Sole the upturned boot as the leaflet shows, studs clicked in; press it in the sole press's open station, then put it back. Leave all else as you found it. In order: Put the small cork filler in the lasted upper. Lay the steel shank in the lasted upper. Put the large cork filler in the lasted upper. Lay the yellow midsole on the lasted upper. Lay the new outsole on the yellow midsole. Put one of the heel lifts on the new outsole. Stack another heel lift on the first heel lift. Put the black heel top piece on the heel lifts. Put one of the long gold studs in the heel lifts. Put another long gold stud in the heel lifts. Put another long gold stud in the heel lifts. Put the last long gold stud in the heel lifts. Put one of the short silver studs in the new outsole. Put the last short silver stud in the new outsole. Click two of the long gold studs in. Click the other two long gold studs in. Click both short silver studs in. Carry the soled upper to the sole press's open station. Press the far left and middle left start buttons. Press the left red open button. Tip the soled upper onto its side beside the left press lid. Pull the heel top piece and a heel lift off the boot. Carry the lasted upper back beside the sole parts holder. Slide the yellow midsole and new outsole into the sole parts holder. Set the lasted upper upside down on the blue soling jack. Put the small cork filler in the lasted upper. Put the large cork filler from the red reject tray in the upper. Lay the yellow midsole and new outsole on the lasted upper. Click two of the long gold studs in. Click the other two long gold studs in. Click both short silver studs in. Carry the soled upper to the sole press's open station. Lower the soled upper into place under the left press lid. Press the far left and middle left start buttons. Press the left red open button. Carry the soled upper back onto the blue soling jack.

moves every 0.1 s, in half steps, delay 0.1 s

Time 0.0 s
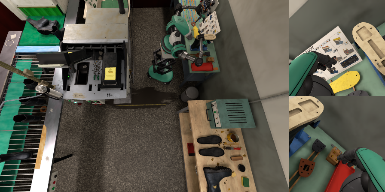C574 R705837539500600500599500513096t515488623i521606624m504606625r487607622l472604602e675812453 L697815619500600500401500487096t515512623i521394624m504394625r487393622l472396602e627808674

hold
R500490500
R500478500
R500470500
R500472500
R500478500
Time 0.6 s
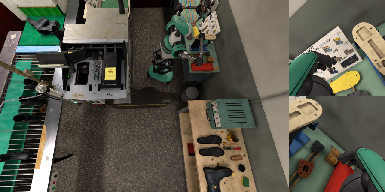C574 R705833540500600500599500513096t515488623i521606624m504606625r487607622l472604602e675811453 L697815619500600500401500487096t515512623i521394624m504394625r487393622l472396602e627808674

hold
hold
hold
B501501501
B506504506
B515509514
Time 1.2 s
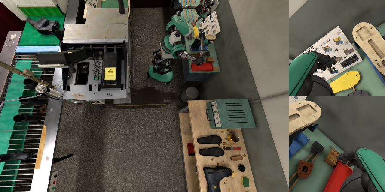C574 R705831540500600500599500514096t515488623i521606624m504606625r487607622l472604602e675810454 L697815619500600500401500487096t515512623i521394624m504394625r487393622l472396602e627808674

B525515522
B530518527
B529518526
R501500503 B522514521
L491494494 B512508512
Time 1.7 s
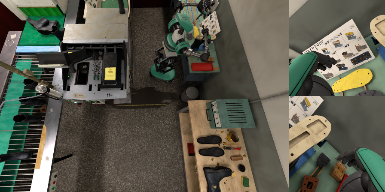C574 R718832559500600500598500522096t515488623i521606624m504606625r487607622l472604602e693810468 L704816638500600500402500479096t515512623i521394624m504394625r487393622l472396602e629808685

hold
hold
hold
hold
hold
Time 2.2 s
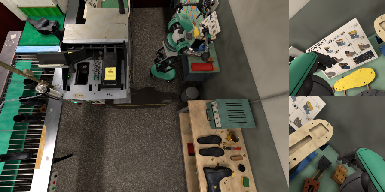C574 R718831560500600500597499523096t515488623i521606624m504606625r487607622l472604602e697810473 L703814639500600500402500478096t515512623i521394624m504394625r487393622l472396602e628808688

hold
hold
hold
hold
hold
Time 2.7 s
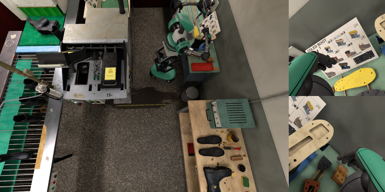C574 R719831561500600500597500523096t515488623i521606624m504606625r487607622l472604602e697810473 L703815639500600500402500478096t515512623i521394624m504394625r487393622l472396602e628808688

hold
R499500504502500501500
R493502506507500505500
R487504512511502511500e499500497
R479506520517502516500e496498499
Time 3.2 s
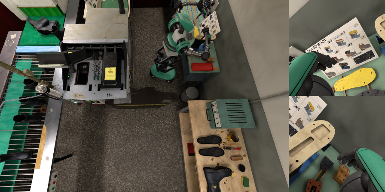C574 R718832562498600503597501523096t515488623i521606624m504606625r487607622l472604602e697810473 L703815640500600500402500478096t515512623i521394624m504394625r487393622l472396602e628808688

R474506528522504521500e496496494
R464504535528506528500e497500492
R456502541534508535500e496504490
R449496547539510542500e494506487
R443486551545514550500e492502488
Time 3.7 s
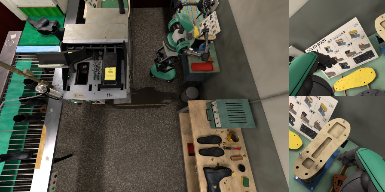C574 R708833572475593526596520520096t515488623i521606624m504606625r487607622l472604602e696810471 L703815640500600500402500478096t515512623i521394624m504394625r487393622l472396602e629809688

R438478553547520560500e491506484
R435468556549524571500e493508486
R438460557550528580500e493514484
R450454555550534586500e492518482
R464454552547538594500e493522484
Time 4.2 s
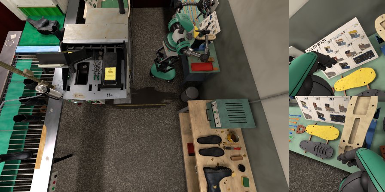C574 R691824587442547566574564520096t515488623i521606624m504606625r487607622l472604602e695812468 L703815640500600500402500478096t515512623i521394624m504394625r487393622l472396602e629809688

R477460547544540599500e494530487
R495470541542542605500e494538487
R512476535537542612500e494538487
R528484526535542617500
R545492516533544623500
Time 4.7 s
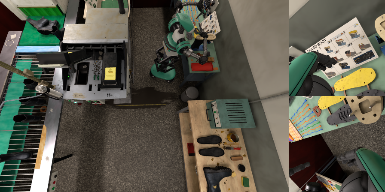C574 R689812599465470589505594534096t515488623i521606624m504606625r487607622l472604602e693819465 L703815640500600500402500478096t515512623i521394624m504394625r487393622l472396602e628808688

R561498503533546627500
R578494492536546631500
R597480483541546630500
R611464475544546623500
R614454468546544613500
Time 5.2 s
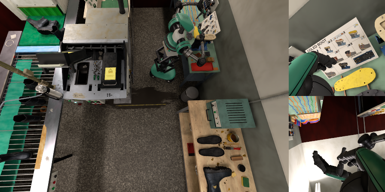C574 R713808598552453571441539570096t515488623i521606624m504606625r487607622l472604602e691827463 L703815640500600500402500478096t515512623i521394624m504394625r487393622l472396602e628808688

R606456460543540603500
R594468458541538598500
R580482455538538595500
R565500455535538591500
R550514455532536588500
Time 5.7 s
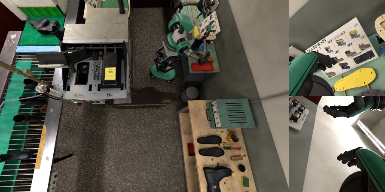C574 R739802586594506535470464588096t515488623i521606624m504606625r487607622l472604602e693823464 L703815640500600500402500478096t515512623i521394624m504394625r487393622l472396602e628808688

R532522457529536585500
R516530461525534583500
R500534463520532579500
R485536466516530573500
R472534467511528569500
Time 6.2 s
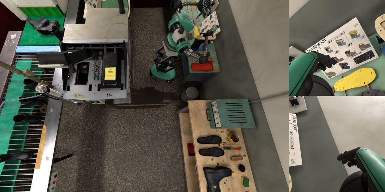C574 R744812575573566516532445577096t515488623i521606624m504606625r487607622l472604602e694819466 L703815640500600500402500478096t515512623i521394624m504394625r487393622l472396602e628808688

R462532470506526565500e503480508
R457526472502524559500e503478508
R454522475501522552500e502482505
R451518476499520547500
R451514476496516542500
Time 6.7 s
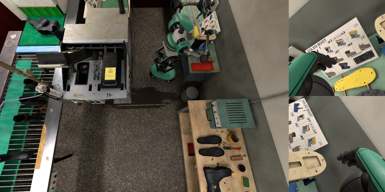C574 R732821567533594508571470564096t515488623i521606624m504606625r487607622l472604602e695815468 L703815640500600500402500478096t515512623i521394624m504394625r487393622l472396602e628808688

R455510478494514536500
R461506480494510530500
R467504485495508524500
R473502487496506520500
R480502492497506514500
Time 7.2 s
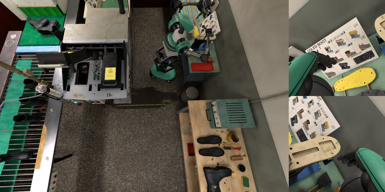C574 R721824562506600502582494556096t515488623i521606624m504606625r487607622l472604602e695813469 L703815640500600500402500478096t515512623i521394624m504394625r487393622l472396602e628808688

R487500495497504507500
R494500498499500504500
hold
hold
hold
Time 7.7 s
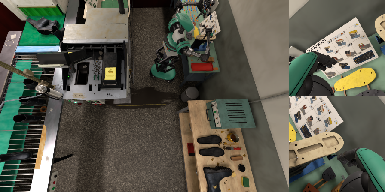C574 R719824561500600500583500555096t515488623i521606624m504606625r487607622l472604602e695813469 L703815640500600500402500478096t515512623i521394624m504394625r487393622l472396602e628808688

Rm500497500
Ri498500500m500480498r500487501l500497502
Ri496500500m500453483r500460494l502476507
Ri495500500m502444459r502439468l506444494
Rm503461454r503449451l507439465
Ri498500500m502485467r502476453l504462454
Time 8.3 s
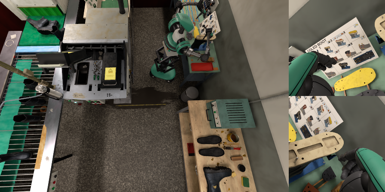C574 R719824561500600500583500555075t515488623i517605624m505550597r488552603l476561605e695813469 L703815640500600500402500478096t515512623i521394624m504394625r487393622l472396602e628808688

Rr501496474l501491465
Rl500500488
Rr500500498l501500498
Rr500500499l501500498
Rl500501497 Li501500500r500513502l500503502
Rl500501497 Li502500500m501500500r500546492l502524507
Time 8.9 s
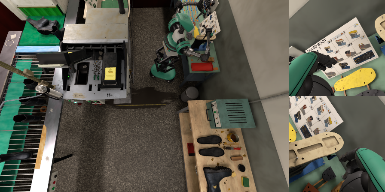C574 R719824561500600500583499555072t515488623i515606624m506544574r490540567l479538562e695813469 L703815640500600500402500478096t515512623i521394624m504394625r487393622l472396602e628808688

Li502500500m502500500r502561468l506556494
Lr503549450l507561465
Lr502521455l504538454
Ll502509465
Lr500500491l500500488
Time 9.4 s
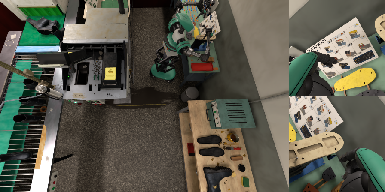C574 R719824561500600500583499555072t515488623i515606624m506544574r490540566l478539559e695813469 L703815640500600500402500478096t515512623i523394624m506394625r490460576l479463575e628808688

Rt500501500i500499500 L500500500l501500498
R504510484498506499500t500506502i500494502 L506518507r500500498l501500498
R510528463494514498500t500512501i500489501 L517542516500502500500
R517546440491524496500t500514500i500485498 L529568524500504500500
R521558425487528495500t500511498i500488496 L536584529500506500500
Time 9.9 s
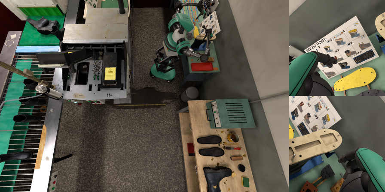C574 R720826558501600499586500551063t515493625i516599626m506544574r490540566l478539559e694814467 L705819641500600500402500478096t515512623i523394624m506394625r490460566l479462561e627810688

R519568419485532494500t500509493i500490489 L539594533500506500500l500499499
R515574424483534493500t500511486i500489484 L540596535501506498500
R505580433483534495500t501510485i501489487 L540596535501506498500
R496586445484534498500t500509489i500497493e481518482 L540596535501506498500
R485592455484534498500t500505495i500497499e492518493 L540596535500506500500
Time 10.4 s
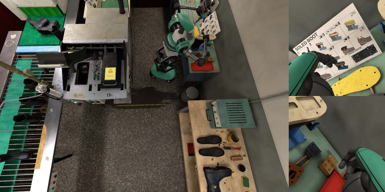C574 R724844538504599486597500525032t516513612i516577609m506544574r490540566l478539559e686820457 L715842649500600500401500484096t515512623i523394624m506394625r490460566l479461560e623819691

R475596466483534500500t500503498i500498500e507522505 L540596535500506500500e497516501
R466600478482534502500i500499500e522528520 L540596535500506500500
R459600488482532502500t501507498i501494498m500500498r500500499l501500499 L540594535501506498500
R457600496482532502500t500501500i500499500m500499500r500500501l501500500 L541596533501506498500
R453600499484532502500t500505499i501494499m500500499r500500499l500500499e542526547 L541596533499506497500
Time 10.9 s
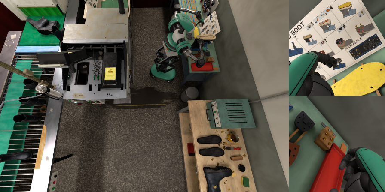C574 R718869529497596471600501495024t516520606i516574607m506544574r490540566l479539559e688826458 L725866658499600500401499489096t515512623i523394624m506394625r490460566l479461560e624824691

R453600499486532503500t500498501i500502501m500500501r500500501l500500501e544500552 L541596533499506497500
R454598497486530503500e546488563 L539596533501506498500
R460594497486526503500e544494563 L534590529
R469584496488522502500e535500557 L526582521500504500500
R480572496493514502500e526498547 L516568513
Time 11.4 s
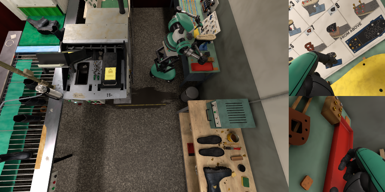C574 R706895528487591461595500469023t516521607i517573608m506544574r490540566l479539560e699829473 L735891667500600500400500494096t515512623i523394624m506394625r490460566l479461560e630830689

R490558498497508501500e518498535 L509556506
R496538500e511500522 L504538501501500498500
R497516501e503500508
hold
hold
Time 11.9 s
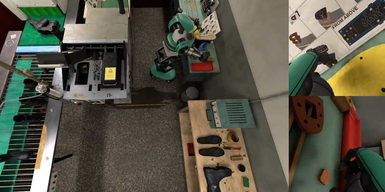C574 R703908528483590459593500462023t516520607i517574608m506544574r490540566l479539560e703829481 L737903668500600499400500496096t515512623i523394624m506394625r490460566l479461560e634833687

R499516497503498499500 L497500501
R502532494
R502538494
R501530498
R498518499
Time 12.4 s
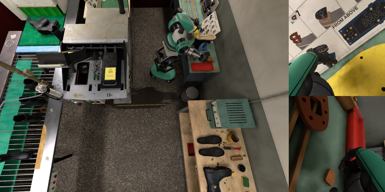C574 R704913527484590460593500463023t516520607i517574608m506544574r490540566l479539560e703831481 L737903669500600500400500496096t515512623i523394624m506394625r490460566l479461560e634834688

hold
hold
Rt500503500i500497500
Rt500505500i500495500
Ri500495500
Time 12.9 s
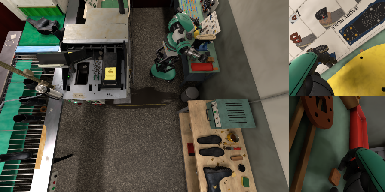C574 R703915527484590460593500463021t516521607i517572608m506544574r490540566l479539560e703832481 L737903669500600500400500496096t515512623i523394624m506394625r490460566l479461560e634834688

Rt501503500i501495500
Rt501502500i501495500
Ri501495500
R500500500t500502500i500495500
Rt500500499i500499499m500500499r500500499l500500499
Rt500502498i500498498m500500497r500500497l500500497
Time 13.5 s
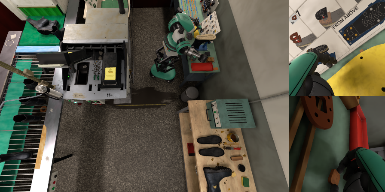C574 R703915527484590460593500463014t517525607i518565608m506544574r490540566l479539560e703832481 L737903669500600500400500496096t515512623i523394624m506394625r490460566l479461560e634834688

Rl501500497
Rt500504499i500496499m500500497r500500497
Ri501495499m500500497r500500497l501501497
Rm500500497
R500498500m500500497r500500497l500500498
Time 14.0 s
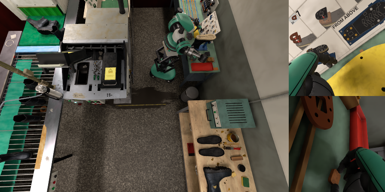C574 R703915527484590460593500463013t517527606i517566608m506544570r490540562l479539556e703832481 L737903669500600500400500496096t515512623i523394624m506394625r490460566l479461560e634834688

R500486500m500500497r500500497l500500498
R500472500m500500497
R504450501501498498500r500501498l500501498e498470488
R507432503503496499500t500502499i500496498m500501499l500501499e494460483
R520414510504492500500t500501499m500500501r500501500l500501500e490450477
